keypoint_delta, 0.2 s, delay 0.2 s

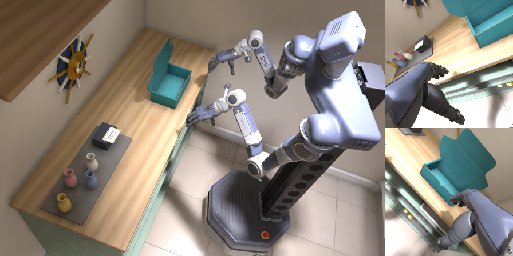R 304 1072 1210, 0 100 0, -100 0 6, 96, tips 15 -12 123, 21 106 124, 4 106 125, -13 107 122, -28 104 102. L 206 1142 927, 0 100 0, 100 0 -6, 96, tips 15 12 123, 21 -106 124, 4 -105 125, -13 -107 122, -28 -104 102. Base. Camera 1234, 11 78 61, 99 -14 0

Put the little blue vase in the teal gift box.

R500500500500501500500500500 L500500500476500502525500499i494500500m502561450r502567445l507566463
